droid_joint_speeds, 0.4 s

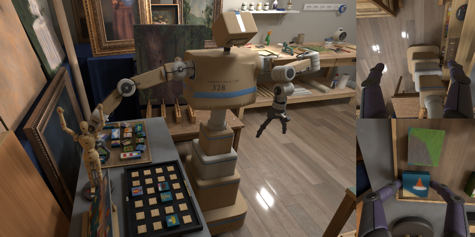R joints 29 83 -99 43 -24 38 -13, 89 -760 770, 0 0 -100, 1 100 0, 56, tips 0 -37 146, 0 36 147. L joints 110 7 -101 88 -82 20 -100, 396 104 1023, 0 0 -100, 0 -100 0, 126, tips 0 75 146, 0 -74 147. Torso joints 535. Base. Camera 1184 -592 1648, -83 23 -50, 25 97 2

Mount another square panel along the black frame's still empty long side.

[0.00, 0.00, 0.00, 0.00, 0.00, 0.00, 0.00, 0.63, 0.000, 0.012, 0.000, 0.000, -0.012, 0.000, 0.00, 0.00, 0.00, 0.00, 0.00, 0.00, 0.00, 0.00, 0.000, 0.000, 0.000, 0.000, 0.000, 0.000, 0.000, 0.000, 0.000, 0.000]
